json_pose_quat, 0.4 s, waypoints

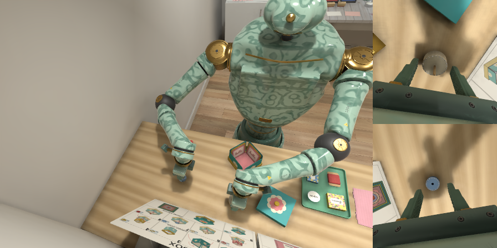R 510 -303 69, 0 -20 -98, -100 -2 0, 52. L 548 -64 31, 0 -11 -99, 100 3 0, 68. Base. Camera 804 -59 859, -54 -31 -78, -33 93 -14
{"right": {"position": [0.510, -0.303, 0.069], "rotation": [0.069, 0.712, -0.695, 0.070], "gripper": 0.052}, "left": {"position": [0.548, -0.064, 0.031], "rotation": [0.041, 0.694, 0.717, -0.040], "gripper": 0.068}, "base": [0.000, 0.000, 0.000]}

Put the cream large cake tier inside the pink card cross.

{"right": {"position": [0.509, -0.302, 0.070]}, "left": {"position": [0.548, -0.064, 0.021], "rotation": [0.043, 0.695, 0.717, -0.039]}}
